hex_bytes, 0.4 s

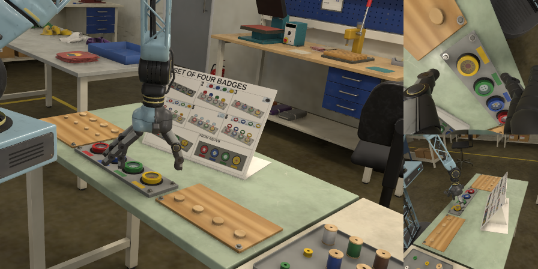R -102 557 1257, 0 100 0, -99 0 -14, 142, tips 0 -84 176, 30 124 157, 0 81 178, -30 124 157. Camera 615, 3 34 94, 100 -9 0

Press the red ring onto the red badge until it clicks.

5CF99A80680080080040B80087080580080080080074F802800800800
